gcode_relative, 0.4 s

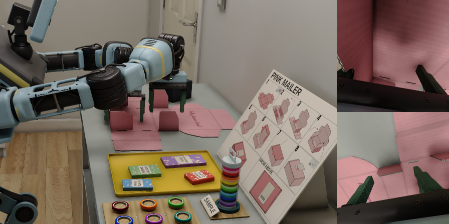R 632 -89 83, -1 -2 -100, -100 4 1, 90. L 503 1 19, -5 -33 -94, 100 -6 -3, 110. Base. Camera 330 -1576 599, 19 92 -33, 98 -19 5

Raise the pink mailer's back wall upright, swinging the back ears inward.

T1 G91 G1 X0.9 Y-0.7 Z-30.5 A-0.2 B0.0 C0.0 S89.7
